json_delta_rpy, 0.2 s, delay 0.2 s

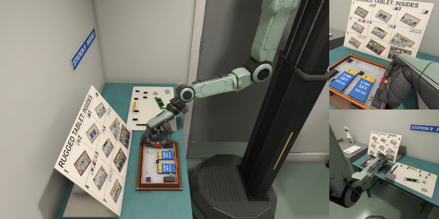R 519 197 13, -2 45 -89, 100 2 -2, 10, tips 23 35 129, 24 75 131, 8 54 76, -14 51 67. Camera 526 906 761, -4 -79 -61, -100 3 3

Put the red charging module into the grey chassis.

{"arm": {"position": {"x": 0.1, "y": 0.0, "z": -1.6}, "grip": 0.00}}
